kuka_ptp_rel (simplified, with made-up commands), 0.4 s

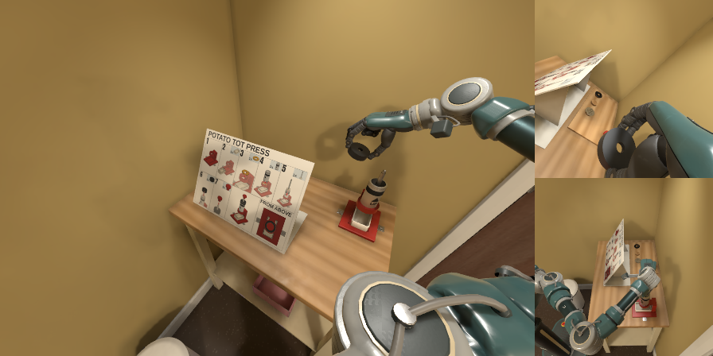R joints 78 131 -69 99 134 -58 -49, 274 -580 283, 29 -1 -96, 94 19 28, 51, tips 15 12 124, 24 79 126, 6 78 125, -10 42 56, -22 41 51. Torso joints 631. Base. Camera 112 -63 562, 57 -52 -64, -68 -73 0

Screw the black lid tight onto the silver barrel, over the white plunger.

PTP_REL {A1 8.27, A2 2.55, A3 -6.47, A4 -8.20, A5 4.78, A6 -11.38, A7 -12.62}
GRIP(36.2)
